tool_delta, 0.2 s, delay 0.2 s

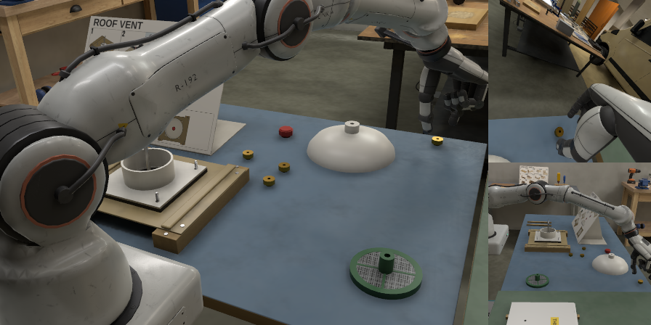R 427 467 1041, 0 100 -1, 89 1 46, 35, tips 21 28 177, 22 106 178, 8 62 105, -14 57 94, -30 55 85. Base. Camera 526, -2 47 88, 100 4 0

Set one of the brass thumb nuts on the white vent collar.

R502500501500500500501t500500500i500500500m500500500r500500500l501500500 B500500500
